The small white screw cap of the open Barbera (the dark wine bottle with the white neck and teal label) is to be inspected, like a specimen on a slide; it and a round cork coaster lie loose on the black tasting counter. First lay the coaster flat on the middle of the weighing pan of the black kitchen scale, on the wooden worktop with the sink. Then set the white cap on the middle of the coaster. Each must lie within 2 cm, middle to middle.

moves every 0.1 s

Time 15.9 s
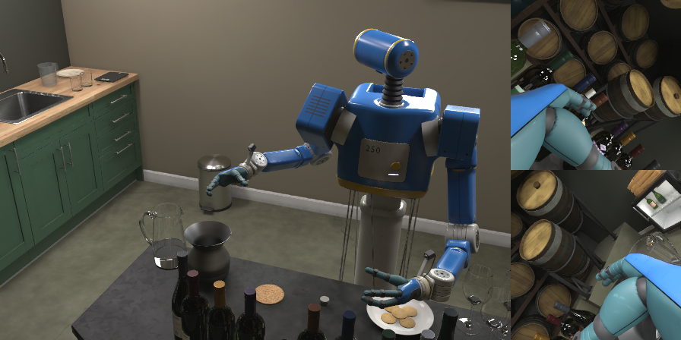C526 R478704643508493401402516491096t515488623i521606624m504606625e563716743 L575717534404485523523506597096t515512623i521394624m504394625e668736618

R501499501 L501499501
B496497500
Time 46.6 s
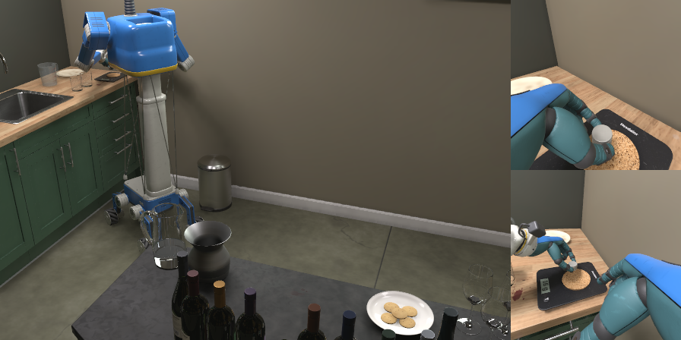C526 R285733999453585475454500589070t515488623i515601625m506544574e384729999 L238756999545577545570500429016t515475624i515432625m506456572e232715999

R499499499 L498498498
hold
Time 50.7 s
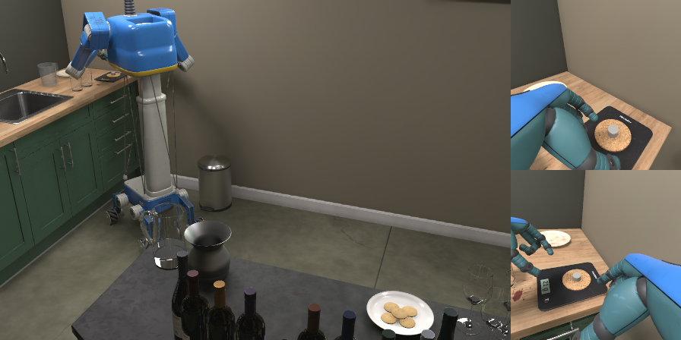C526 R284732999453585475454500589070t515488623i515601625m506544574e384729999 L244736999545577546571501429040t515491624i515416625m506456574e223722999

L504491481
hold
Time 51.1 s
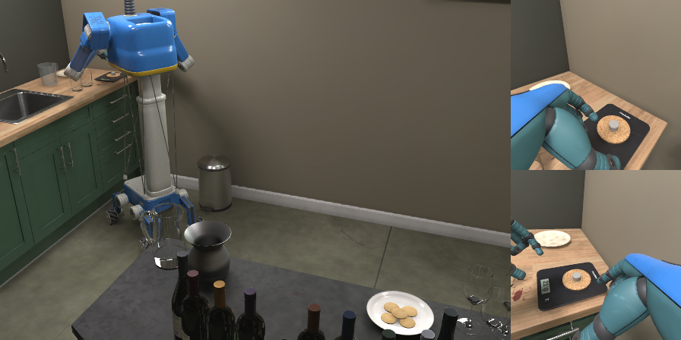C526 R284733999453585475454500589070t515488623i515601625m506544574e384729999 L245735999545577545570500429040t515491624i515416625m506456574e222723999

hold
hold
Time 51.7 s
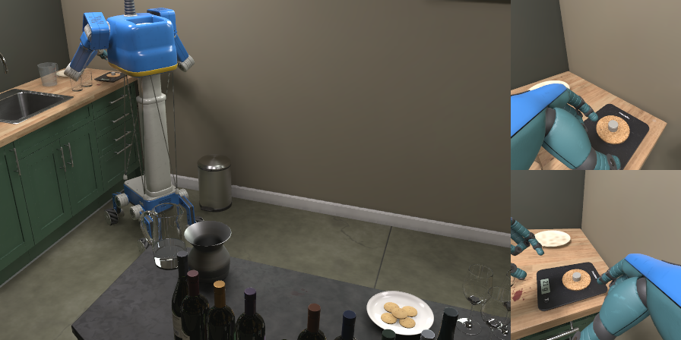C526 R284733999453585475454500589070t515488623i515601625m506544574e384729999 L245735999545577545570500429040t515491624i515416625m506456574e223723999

hold
L500498498
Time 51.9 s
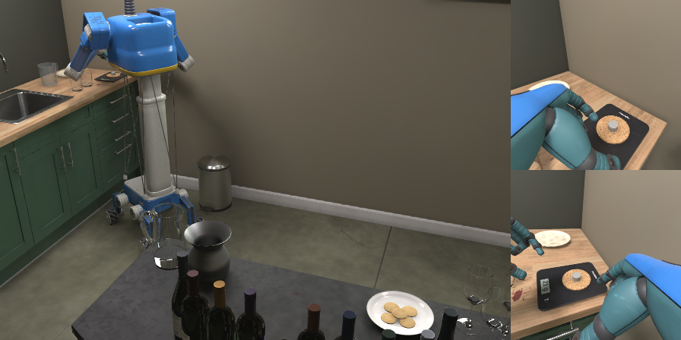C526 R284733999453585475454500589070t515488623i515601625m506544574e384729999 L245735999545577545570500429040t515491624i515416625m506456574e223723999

hold
hold
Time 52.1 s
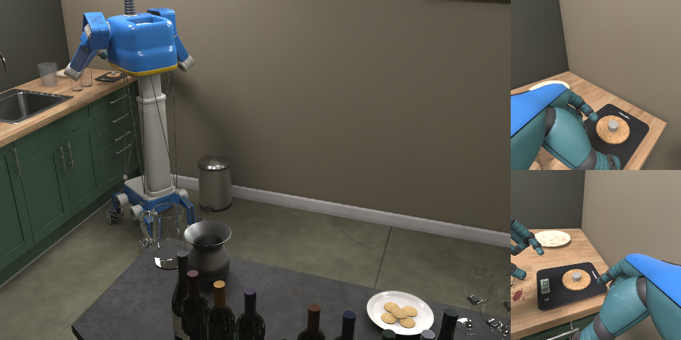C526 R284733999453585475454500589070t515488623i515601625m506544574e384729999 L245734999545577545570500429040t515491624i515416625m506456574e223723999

hold
hold
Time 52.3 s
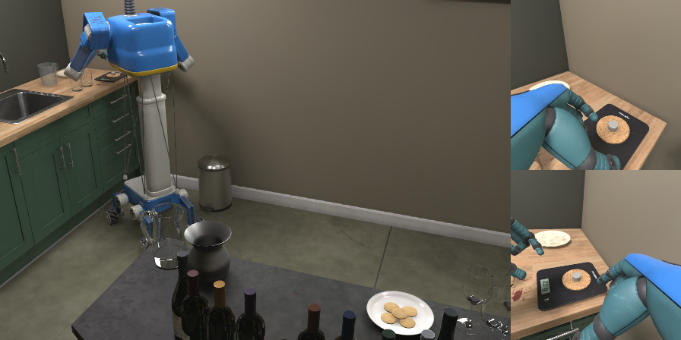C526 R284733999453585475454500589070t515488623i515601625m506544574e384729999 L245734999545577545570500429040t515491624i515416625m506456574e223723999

done
